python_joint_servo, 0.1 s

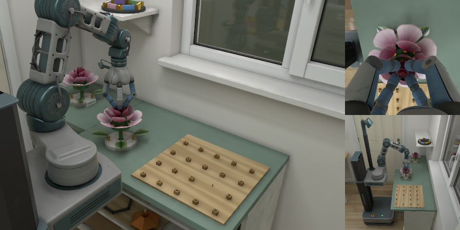R joints -76 72 12 113 0 56 50, 441 189 183, -1 0 -100, 71 -71 -1, 19, tips 0 -19 157, 19 0 157, 0 19 157, -19 0 157. Torso joints 579. Base. Camera -416 -664 771, 73 51 -47, 59 -81 4
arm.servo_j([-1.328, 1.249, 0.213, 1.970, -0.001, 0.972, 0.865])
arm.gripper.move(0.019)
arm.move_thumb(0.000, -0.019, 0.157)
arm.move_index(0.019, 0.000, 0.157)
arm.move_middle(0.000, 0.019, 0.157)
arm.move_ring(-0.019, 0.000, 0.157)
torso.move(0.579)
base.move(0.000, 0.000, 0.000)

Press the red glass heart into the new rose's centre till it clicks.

arm.servo_j([-1.327, 1.249, 0.224, 1.976, -0.001, 0.955, 0.863])
arm.gripper.move(0.004)
arm.move_thumb(0.000, -0.010, 0.153)
arm.move_index(0.004, 0.000, 0.150)
arm.move_middle(0.000, 0.006, 0.150)
arm.move_ring(-0.004, 0.000, 0.150)
